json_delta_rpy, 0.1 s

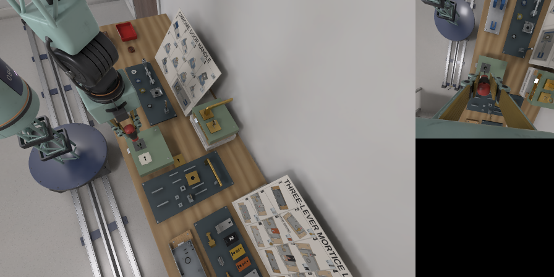R 453 -404 228, 3 0 -100, 100 9 3, 30. Base. Camera 471 -761 891, 30 29 -91, 87 -46 14

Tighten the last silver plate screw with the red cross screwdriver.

{"arm": {"position": {"x": 1.2, "y": -0.6, "z": 0.5}, "rotation": {"roll": 1.0, "pitch": -0.3, "yaw": -12.4}, "grip": 0.00}}
